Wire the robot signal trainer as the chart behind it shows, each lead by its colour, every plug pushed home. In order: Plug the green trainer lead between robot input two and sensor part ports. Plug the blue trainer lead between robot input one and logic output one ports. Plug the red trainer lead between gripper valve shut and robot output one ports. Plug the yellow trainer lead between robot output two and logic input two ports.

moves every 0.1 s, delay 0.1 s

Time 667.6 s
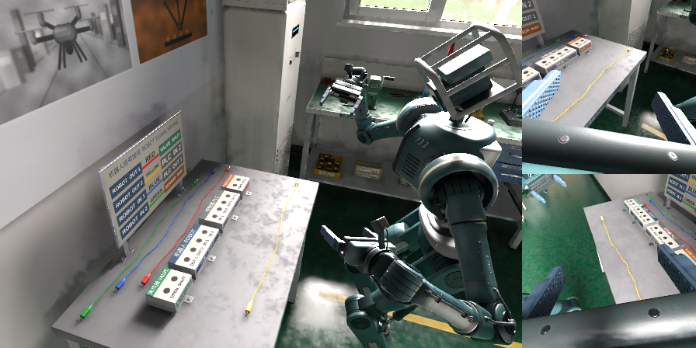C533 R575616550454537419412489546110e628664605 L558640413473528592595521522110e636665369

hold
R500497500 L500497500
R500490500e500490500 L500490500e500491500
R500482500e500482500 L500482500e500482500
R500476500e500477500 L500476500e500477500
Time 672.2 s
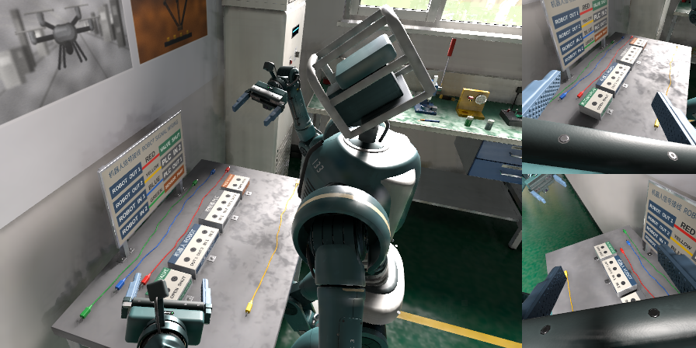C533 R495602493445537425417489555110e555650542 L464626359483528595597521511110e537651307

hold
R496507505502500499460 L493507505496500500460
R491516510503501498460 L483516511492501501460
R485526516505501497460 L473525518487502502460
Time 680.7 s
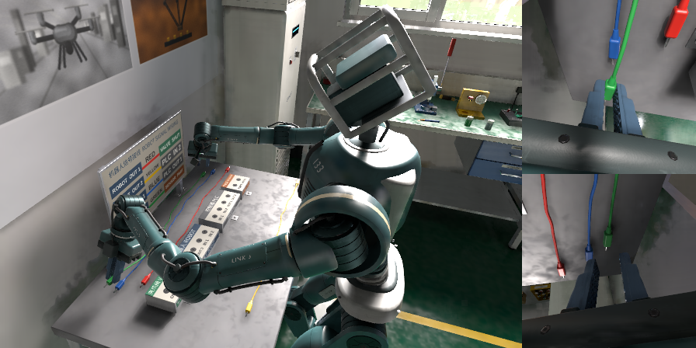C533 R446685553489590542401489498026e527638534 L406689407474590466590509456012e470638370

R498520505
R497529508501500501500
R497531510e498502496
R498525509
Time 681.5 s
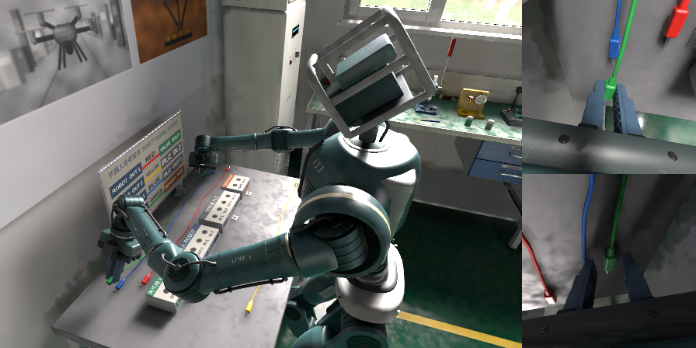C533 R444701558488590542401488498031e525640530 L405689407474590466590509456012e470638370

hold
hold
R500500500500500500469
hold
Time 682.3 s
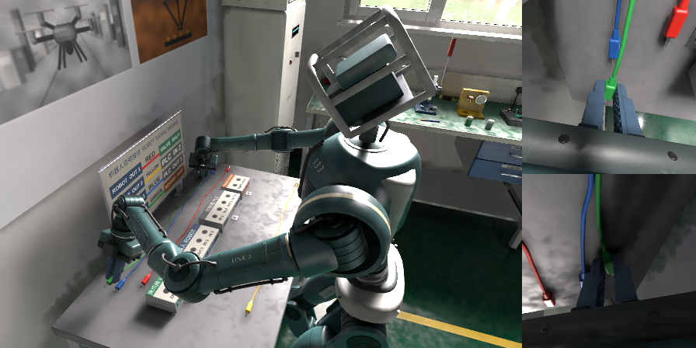C533 R444701558488590542401488498012e525640530 L406689407474590466590509456012e470638370

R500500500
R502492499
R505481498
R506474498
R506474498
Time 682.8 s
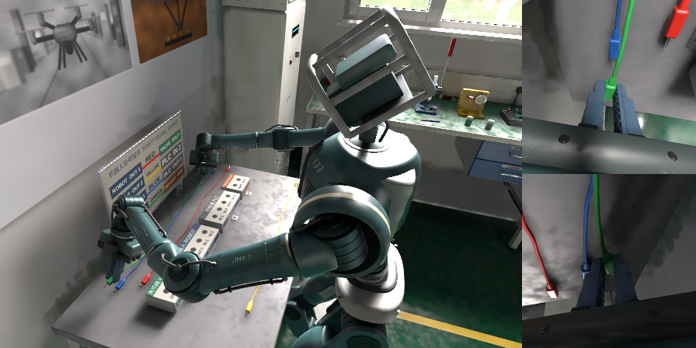C533 R445696558488590543401488498012e526640532 L405689407475590466590509456012e470638370

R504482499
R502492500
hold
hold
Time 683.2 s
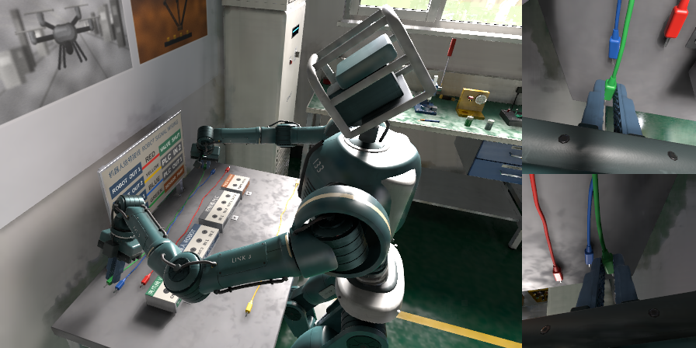C533 R447690558488590542401488498012e529637536 L405689407474590466590509456012e470638370

R501496498496501501500 L503496503504498500500
R503491496492503503500 L506491507508497499500
R507485493488505504500 L511486511512497497500
R509482491484506505500 L515483514516496496500
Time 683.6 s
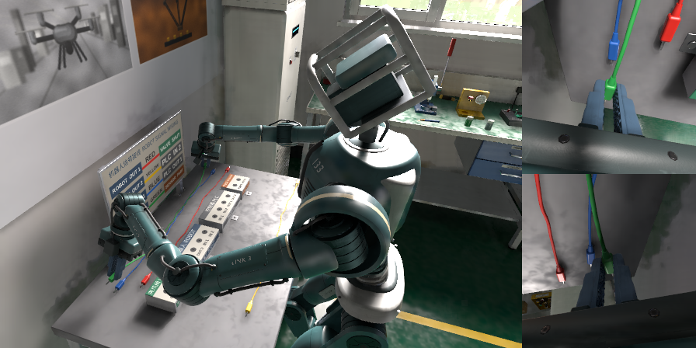C533 R448687556487593534401485503012e531636538 L408686409477594474591512460012e470638368

R509482490482506506500 L517483516518495497500e502502483
R509484490482506506500 L517484517518494497500
R510486489483506506500 L518485518518495496500
R511487489483506506500 L519487519518495496500
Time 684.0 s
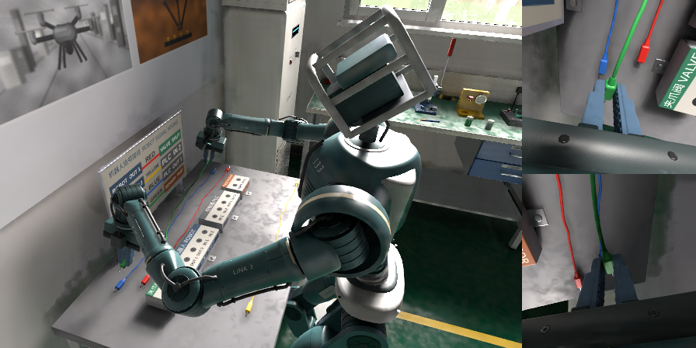C533 R452679552480597511404479516012e538636543 L415679417482598498594516471012e471640361

R511488489482506506500 L520489519518495497500
R511489489482506505500e517506506 L521490520518495497500
R511491488483506505500 L520491520518495496500
R512492488483506506500 L521492521518495496500
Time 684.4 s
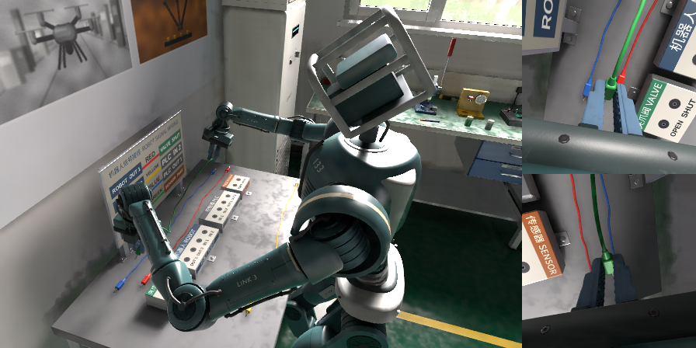C533 R457675547473596489407477530012e545638546 L423674425486596522597518483012e475645357

R512492489482506506500 L522492522519495497500
R512492489482506506500 L522492522519495497500e513516490
R513493488482506506500 L522492521518495496500
R513494487483506506500 L523493522518495496500
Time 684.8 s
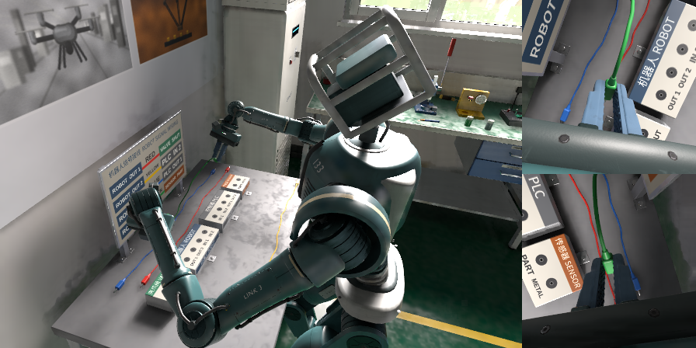C533 R462671542463587468413478544012e555640548 L433671434488588546598517495012e480652353

R514494488483506506500 L524494523518495497500
R514495488482506506500 L525495524518495497500
R515496488482506506500 L525495524518495497500
R516497487483506506500e528510497 L526497525519495497500
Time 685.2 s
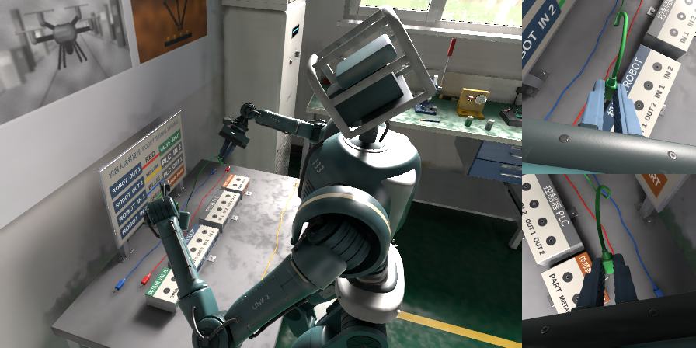C533 R468669537452573452419484556012e567643549 L443669444487574566599512506012e488661352

R517499487483506506500e529511495 L528499526519495497500
R517501486482506506500 L530501527518495497500
R518505487483505505500 L529504526518495497500
R517510488484505505500 L527508524517495497500
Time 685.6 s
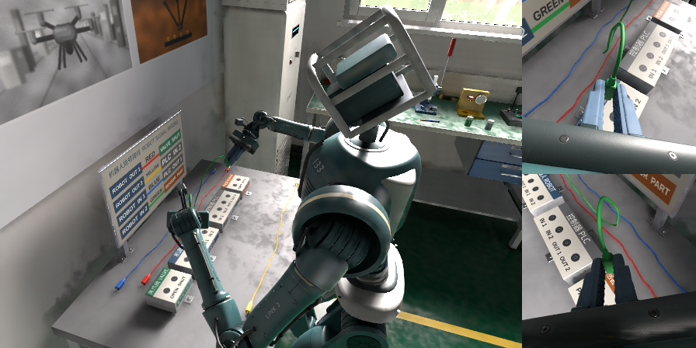C533 R475669532443558441424491565012e577646547 L453669453485557581599506514012e498669353

R513517490486505505500 L519516517513496497500
R509522493490504503500 L511521510509498498500
R504522497494502502500 L504522504
R501517499 L501517501502499500500
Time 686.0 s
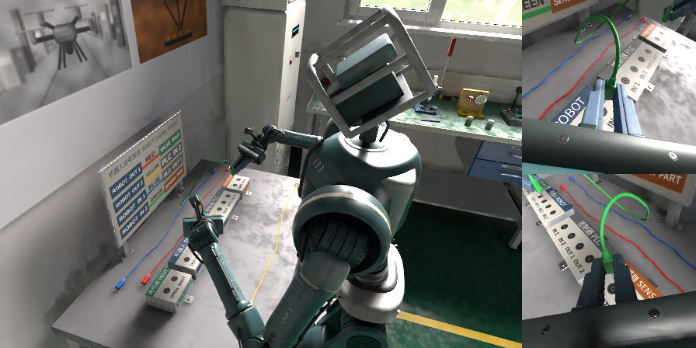C533 R480677529436543436429500570012e586654541 L460677460483543589598500519012e512677354

R500509500 L500509500
hold
L500500500
hold
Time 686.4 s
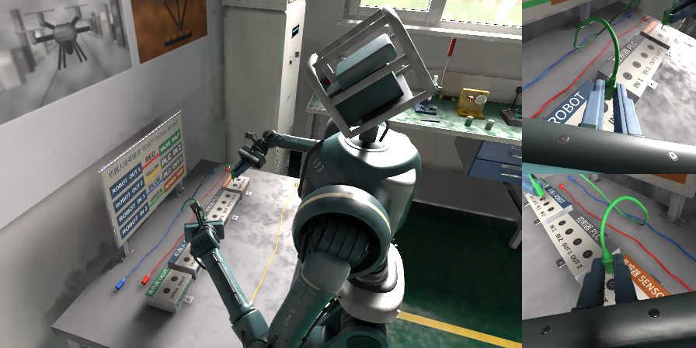C533 R480679529436542436429500570012e586655540 L460679460482542589598500520012e514678354

hold
hold
hold
hold
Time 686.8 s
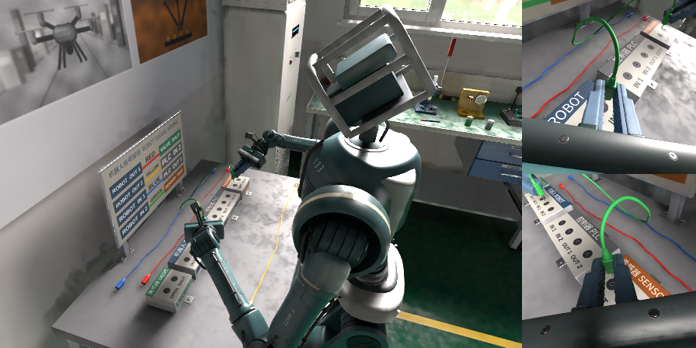C533 R480679529436542436429500570012e586655540 L460679460482542589598500520012e514678354

R502503499 L500504501501500500500e498499498
R503505499 L500508502
R504506499 L500509502502500500500
R504505500 L500509502
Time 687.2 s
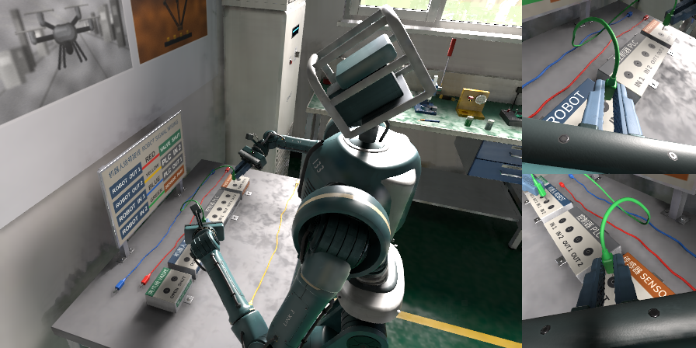C533 R481681529436542436429500570012e587655540 L460682460482541589598500520012e514678353

R503506500 L500509501
R501506500 L500507501
R500507500 L500506500
R500506500 L500506500
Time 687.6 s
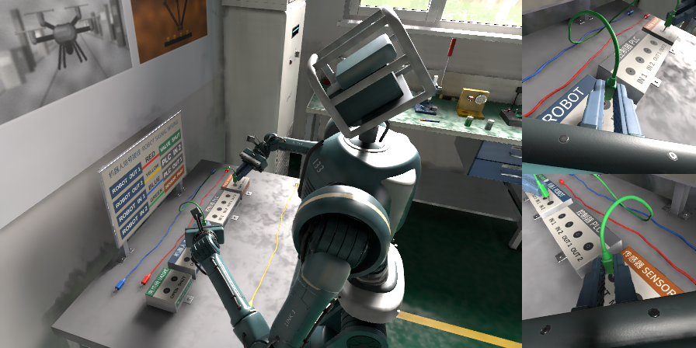C533 R482683529436542436429500570012e587656539 L460685461482540590598500520012e515678353

R500507500 L500508500
R500510499 L500509500
R500512499 L500512501
R500513499 L500512501
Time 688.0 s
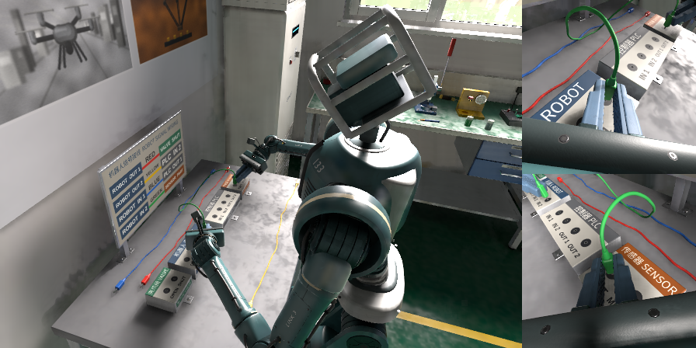C533 R482685529435541436429499571012e587657538 L460687461482540590598500520012e516678353

R500515499 L500514501
R500517499 L500517501
R500515499 L500514501
R500514499 L500513501
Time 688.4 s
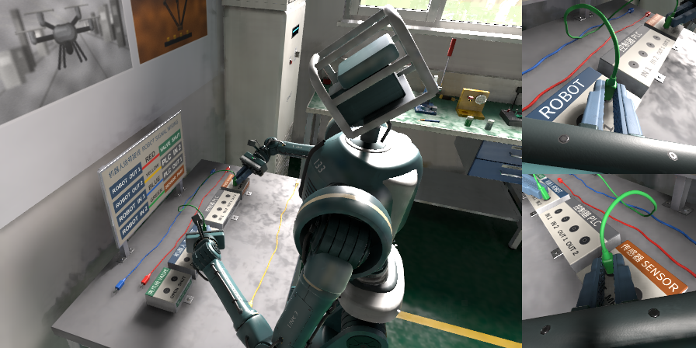C533 R482686529435540435429499571012e586658537 L460688460481538591598500520012e516678353

R500511499 L500509501
R500506499 L500505501
R500502499 L500501501
R500499499 L500498501
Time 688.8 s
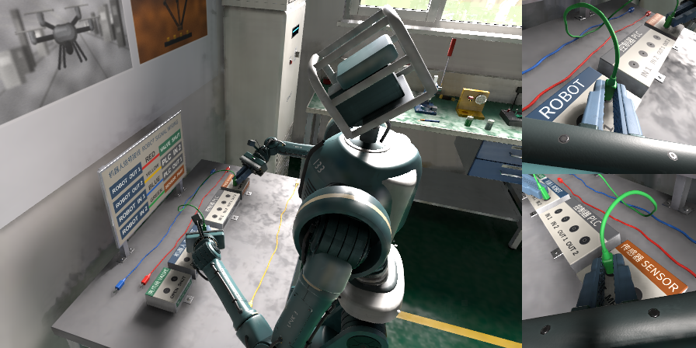C533 R481686529435541436429499571012e587658538 L460688461481540590598500520012e516679353

R500500499 L500499501
R500502499 L500501500
hold
hold
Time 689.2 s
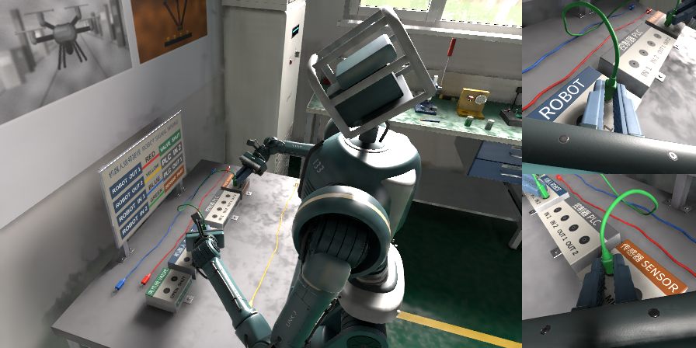C533 R481686529436542436429499571012e587658538 L460688461482540590598500520012e516679353

hold
R500502499500500499514 L500501500500500500514
R500502499500500499508 L500501500500500500508
R500501500
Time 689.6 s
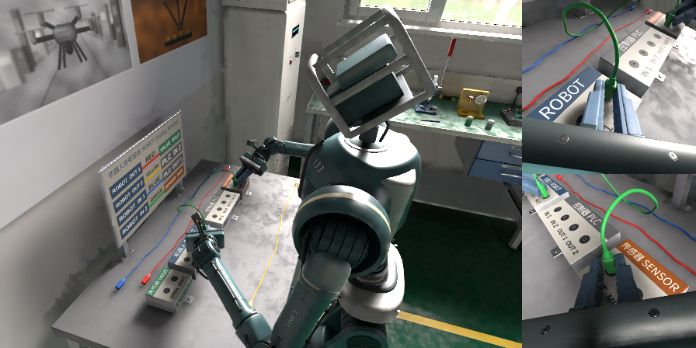C533 R482687528436542436429500571019e587658538 L460689461482540590598500520016e516679353

hold
R503499503 L500499497
R507497507 L502497491
R513491513500500500506 L504490481500500500506
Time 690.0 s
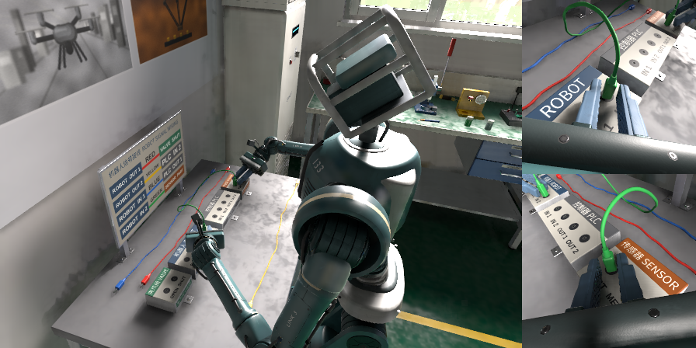C533 R482687529436542436429500571020e587657538 L460688460482540590598500520020e516679353

R519482519 L506481472
R520471522501499500500 L504470469499501500500
R516462521503499499500 L501461471496502501500
R507460518507498496500 L494459476491503502500e473482483
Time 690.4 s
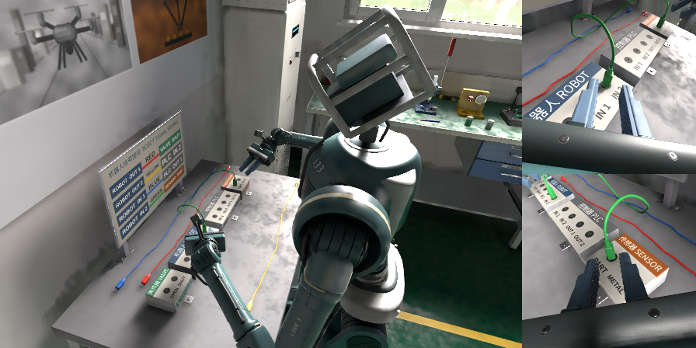C533 R490678537436543436429499570026e592652541 L462679449482542589598500519026e518676344

R496467512512497493500 L488466483486504503500e460478494
R488476509515497492500 L482475488483505503500
R485486507516497491500 L480485491481506504500
R485491507516496491500 L480490491481506504500
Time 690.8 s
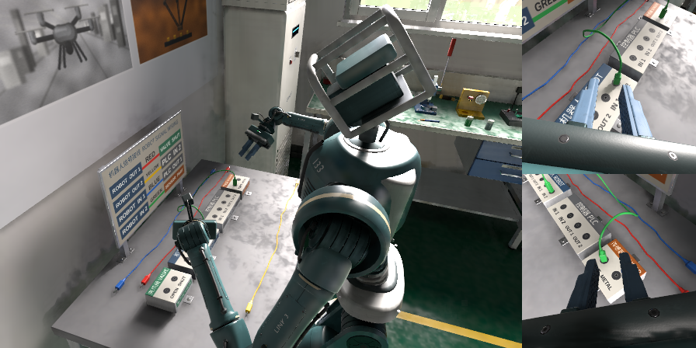C533 R488666542444560443426494567026e591639549 L457666442485558580599507513026e504668340

R485494507516496491500 L480494491481506504500
R485496507516497491500 L480496490481506504500
R485497507516497491500 L480497491481506504500
R485498507516496491500 L480498490482505504500
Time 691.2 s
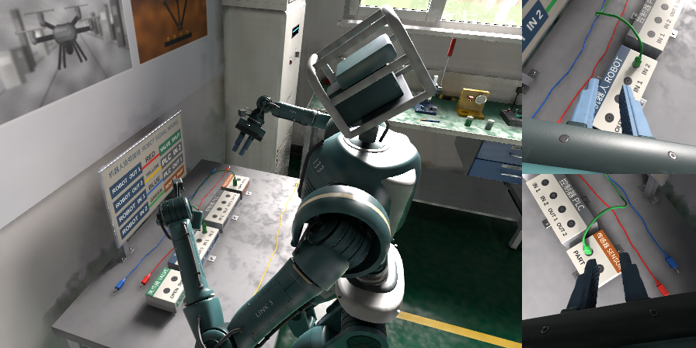C533 R482663545456579457421489561026e580633553 L449663438487577562599515501026e489658345

R485499507516496491500 L479499490482505504500
R484500507517497491500 L479501489481506504500
R484501507517497491500 L479502489481506504500
R484503508516496491500 L478504489481505504500
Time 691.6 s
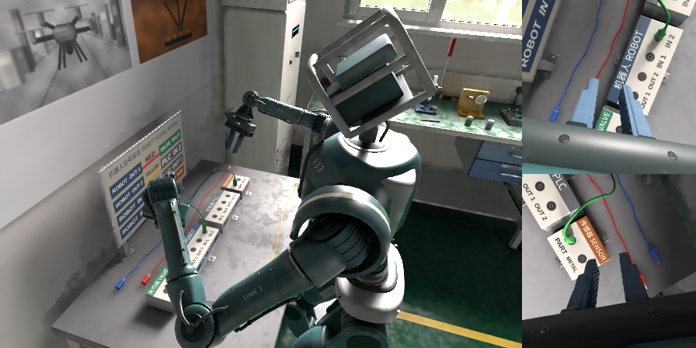C533 R475663548469592476417486554026e566634553 L440663433487590541597519488026e479649351

R484504508516496491500 L477505489482505504500
R483505508517496491500 L476507489482505505500
R482507508517497492500 L476508488481506505500
R482509508516497492500 L476510488481506504500
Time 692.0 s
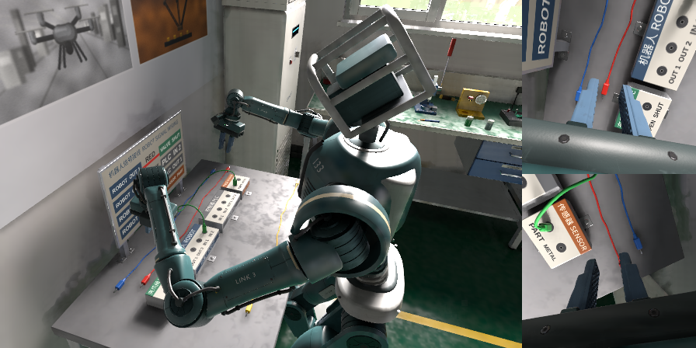C533 R467666551484599499412486545026e548632549 L429666428483598514594520474026e472640359

R482510509517496491500 L475512488481505504500
R482512509517496491500 L475515489482505504500
R482514509517496491500 L475516488482505504500
R483519509517497491500 L475520489482506505500
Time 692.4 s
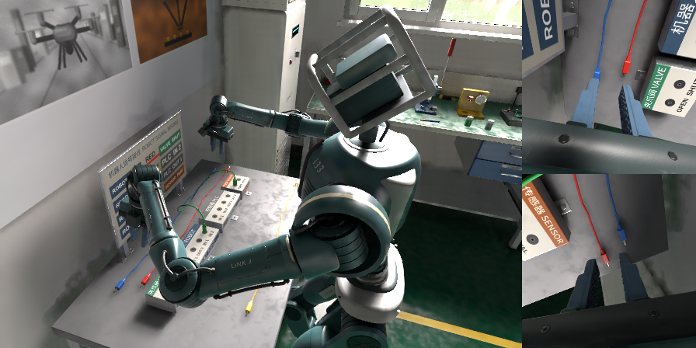C533 R459671555496597522408488536026e536631543 L419672423478597488591516462026e469635367

R484525509517497491500 L477527490482506505500
R487529507514497493500 L483531492484505504500
R493529504510497495500 L490530495489503503500
R498521502505498498500 L497522498494502502500
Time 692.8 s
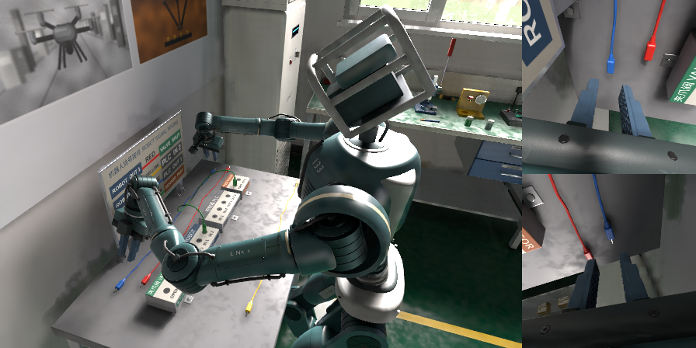C533 R454680558504592540405491531026e528632537 L411682419472591470588511453026e469634373

L500511499e500501502
R500503500500500500500 L500503500
hold
hold
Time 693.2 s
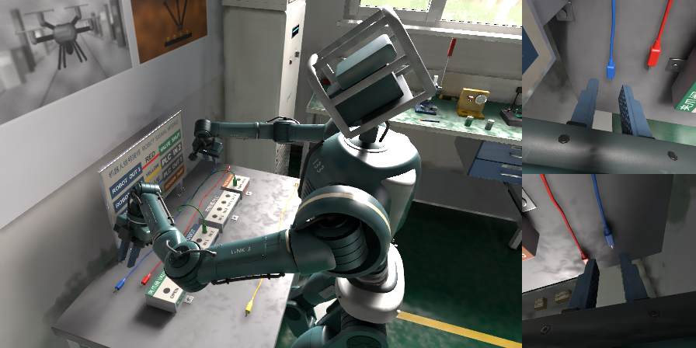C533 R454685558505590543405491530026e526634535 L411686419471590467587511452026e469635375

R500508502 L498507497501499499500
R500517506 L496515493
R500528509500499500500 L493524489500498500500
R500532511 L491527488500498500500
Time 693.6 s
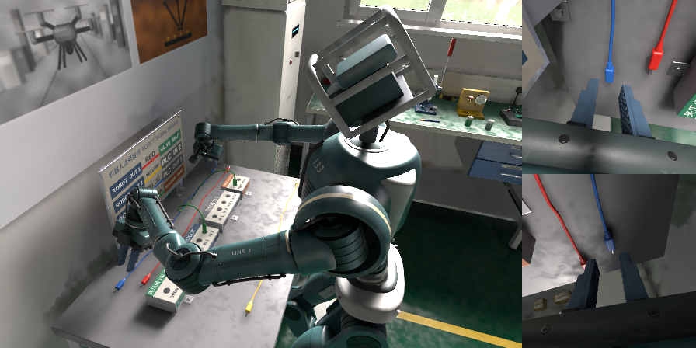C533 R454691560505590542405491530026e526635534 L409692417472590467588510453026e470637375

R500529511501499500500 L492524490
R500520509 L494518493
R501513506 L496513495
R501509504 L498509497
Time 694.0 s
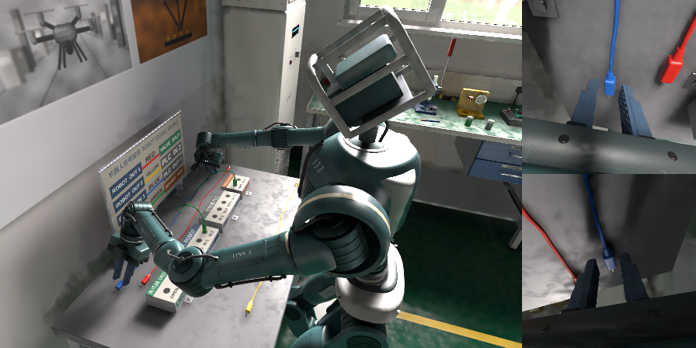C533 R454700564505590543405491529026e525638532 L407700413473590467588510454026e471640376

R500505502 L499505499
R500502501 L500501500500499500500
L500500500
hold
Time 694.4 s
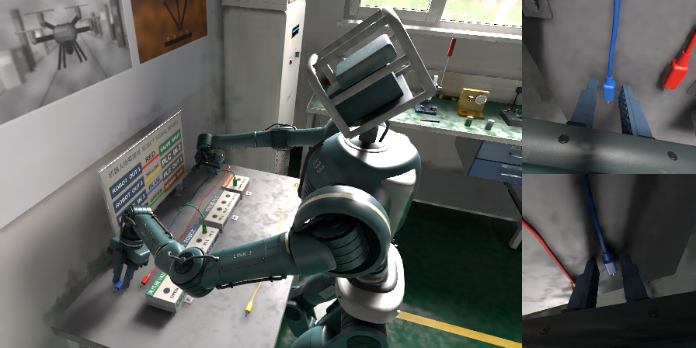C533 R454702564505590543405491529026e525638531 L406702413473590467589510455026e471640376

hold
R500501500500500500474 L500500500500500500474
hold
hold
hold
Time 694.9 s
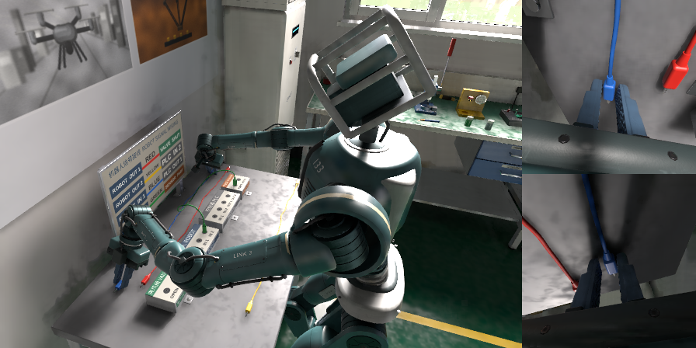C533 R454702564505590543405491529013e525638531 L406701413473590467589510455013e471640376

hold
hold
R500499500 L500498500
R503490499 L503489499
R505479499 L505479498
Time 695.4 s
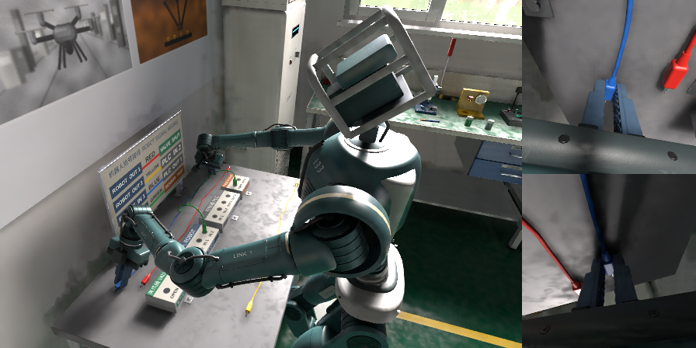C533 R454702564505590543405491529012e526638533 L407701413473590467589510455012e471640375

R506473498 L507473498
R506474498e509496510 L507475498500500500500e496490488
R504484499 L504485498
L501494499
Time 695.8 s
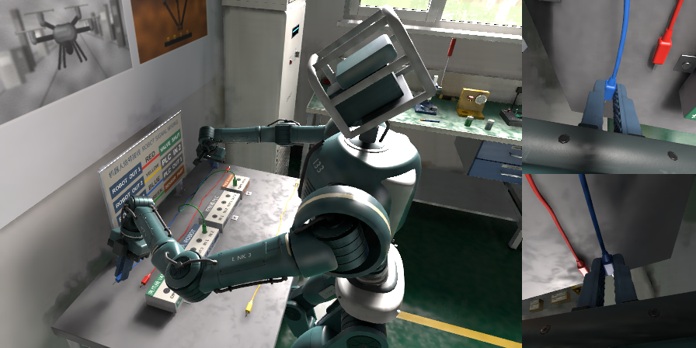C533 R456692564504590543405491528012e529636536 L409692412473590467589511455012e470638371

hold
hold
hold
R501489497497501502500 L502494502504499499500
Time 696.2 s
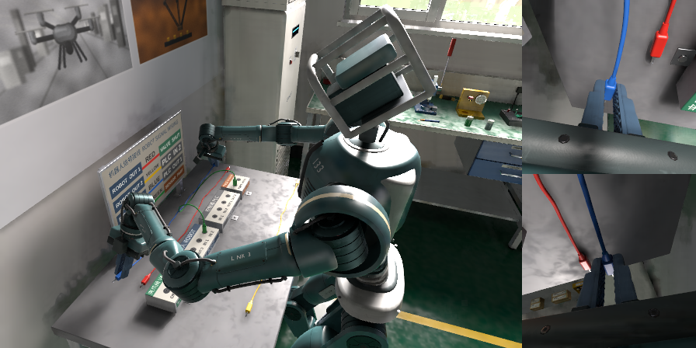C533 R457691564505590543405491529012e529636537 L409690412473590467589510455012e470637370

R501477492493503505500 L505487505508498498500
R502463488489504508500 L509479508513497498500
R503455484487506510500 L513476511516495497500
R503456481485506510500 L515476512518495496500
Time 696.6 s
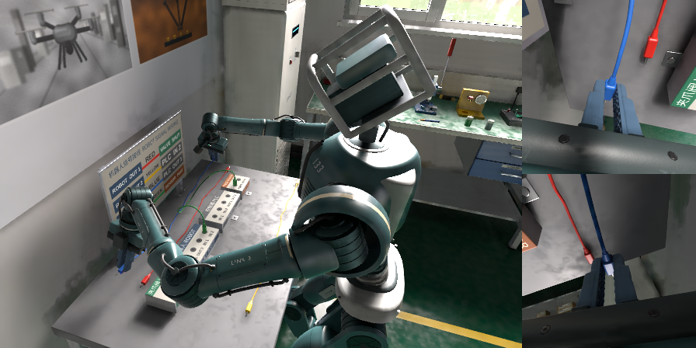C533 R458677559497595531408486535012e534632542 L413683415476595482591515461012e470637365

R504463479484506511500 L515479513518495496500
R504472478484506511500 L516482514518495496500
R505478477485507511500 L517484514518495496500
R504483475484507511500 L517485514518495496500
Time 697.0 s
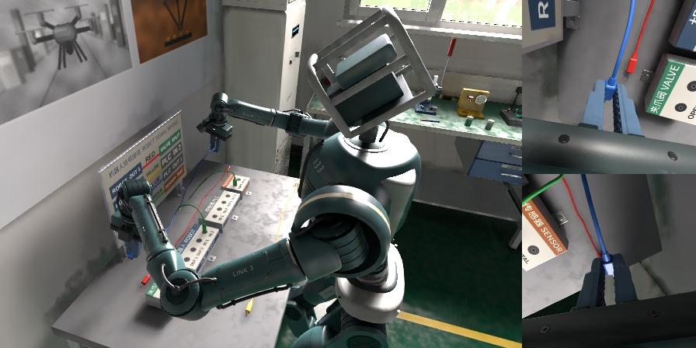C533 R459664550483598511414480547012e541631546 L420674421482598506594519472012e471639358

R505486475484506511500 L517488514518495496500e507508485
R505489475485506511500e519511504 L518490516519495496500
R505490475485506511500 L518490516519495496500
R505492474484506511500 L518492515518495496500
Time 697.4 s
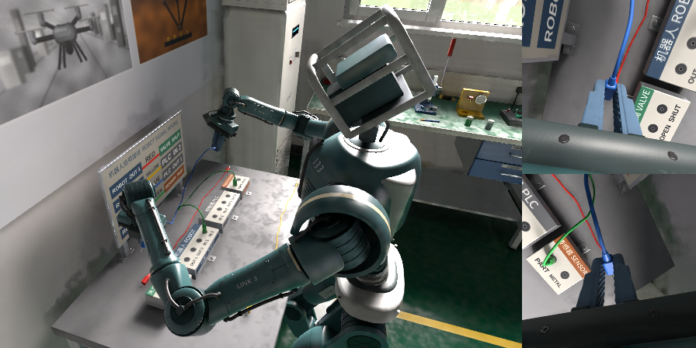C533 R462659540468594492422479559012e549635548 L427670427486594531597520485012e475643352

R505493474484506511500 L518492515518495496500
R506495474485506511500 L520494516518495496500
R506497473485506511500 L520494517518494496500
R506499473485506512500 L520496517519494496500
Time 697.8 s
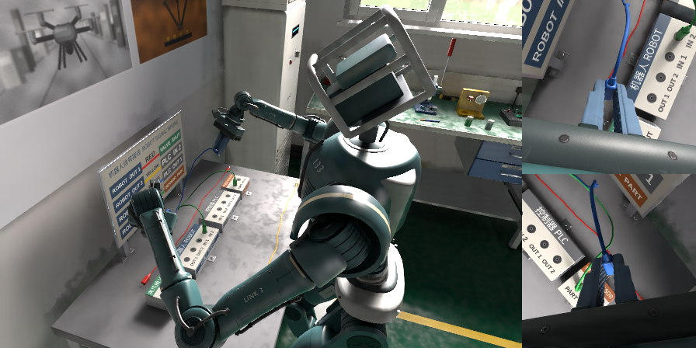C533 R464656530454586477430481569012e556638549 L434667433487585550598517495012e479649349

R507502472485506512500 L521497517519495496500
R508506471485506511500e530518494 L522499517519495496500
R508510469484506511500e531520491 L523500518518495497500
R509516468485505511500e533522488 L524503519518495497500
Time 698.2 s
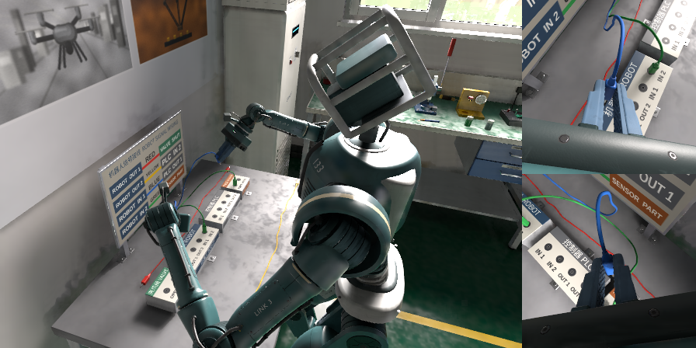C533 R467658518439571465439487578012e569644548 L443666440487570570599512507012e488657345

R510520467485505511500 L525506519518495497500
R510524467485506511500 L525511519518495496500
R509527471487506510500 L522515517517495496500e535522497
R507529480490504508500 L517521512514496497500
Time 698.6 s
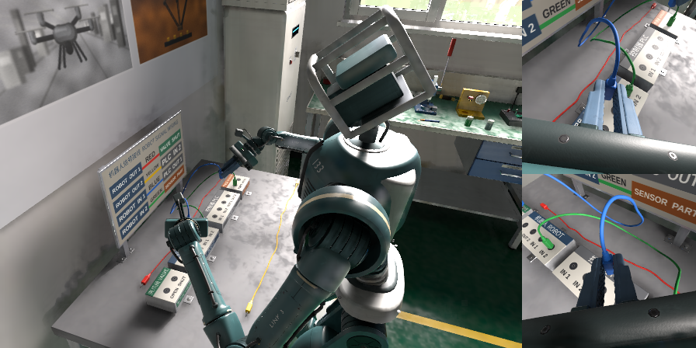C533 R471666505426551457448496585012e582654542 L453669448484550585599504516012e500668344

R504528489494502505500 L510524507509498499500
R501524496497501502500 L504522503505499499500
R500518498 L501517501
R500509500 L500510500
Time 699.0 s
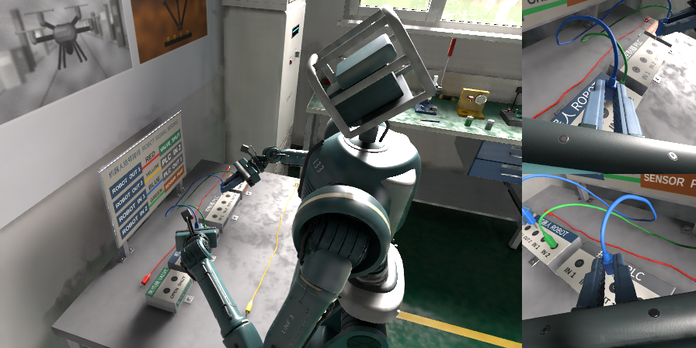C533 R472676501421543456451500587012e590661534 L457678451482540590598499520012e511673343

R500503500500500500500
hold
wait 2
R501503499 L501502500
R502507499 L502505500
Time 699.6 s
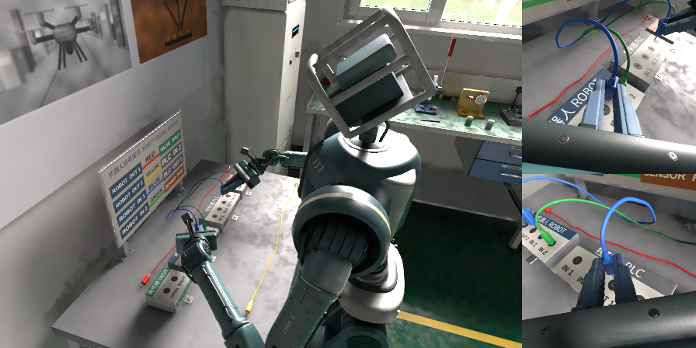C533 R472678501421543456451500587012e590661533 L457680451482540590598499520012e512674343

R503509498 L502507500
R502509499 L502506500
R501508499 L501506500
R500507500 L501507500
